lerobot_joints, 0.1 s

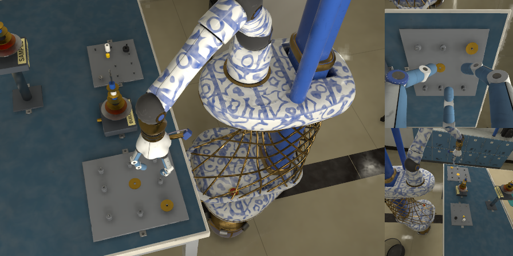R joints -56 32 -23 95 14 55 -32, 437 309 955, 0 0 -100, 49 87 0, 47, tips 0 -31 146, 27 15 147, -27 16 146. Torso joints 532. Base. Camera 525 939 2028, -17 -55 -82, -97 25 3
{"j1.pos": -56.2, "j2.pos": 32.1, "j3.pos": -22.8, "j4.pos": 95.1, "j5.pos": 14.3, "j6.pos": 55.5, "j7.pos": -32.5, "grip.pos": 33, "thumb_x.pos": 0.0, "thumb_y.pos": -31.2, "thumb_z.pos": 146.3, "index_x.pos": 27.5, "index_y.pos": 15.4, "index_z.pos": 146.5, "middle_x.pos": -27.2, "middle_y.pos": 15.5, "middle_z.pos": 146.3, "t1.pos": 531.8, "forward.pos": 0.0, "left.pos": 0.0, "turn_left.pos": 0.0}

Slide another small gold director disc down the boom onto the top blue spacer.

{"j1.pos": -57.9, "j2.pos": 37.8, "j3.pos": -20.6, "j4.pos": 92.6, "j5.pos": 16.0, "j6.pos": 52.0, "j7.pos": -29.3, "grip.pos": 33, "thumb_x.pos": 0.0, "thumb_y.pos": -31.3, "thumb_z.pos": 146.3, "index_x.pos": 27.6, "index_y.pos": 15.3, "index_z.pos": 146.4, "middle_x.pos": -27.0, "middle_y.pos": 15.7, "middle_z.pos": 146.3, "t1.pos": 531.8, "forward.pos": -0.1, "left.pos": 0.1, "turn_left.pos": 0.0}
